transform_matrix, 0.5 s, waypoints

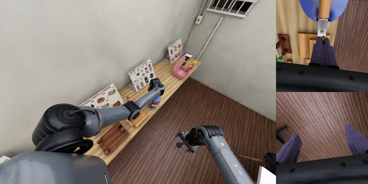R 515 -15 314, 0 0 -100, 0 100 0, 94. L 568 429 275, -1 0 -100, 15 -99 0, 3. Base. Head 60 54. Camera 197 63 1048, 29 51 -81, 87 -50 0
right matrix: -1.000 0.000 -0.001 0.515 0.000 1.000 0.000 -0.015 0.001 0.000 -1.000 0.314; gripper: 0.094
left matrix: 0.988 0.155 -0.007 0.568 0.155 -0.988 0.000 0.429 -0.007 -0.001 -1.000 0.275; gripper: 0.003
base: 0.000 0.000 0.000
head: 1.047 0.943

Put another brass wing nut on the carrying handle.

left matrix: 0.987 0.158 -0.003 0.568 0.158 -0.987 0.000 0.429 -0.003 -0.001 -1.000 0.242; gripper: 0.000
head: 1.046 0.943
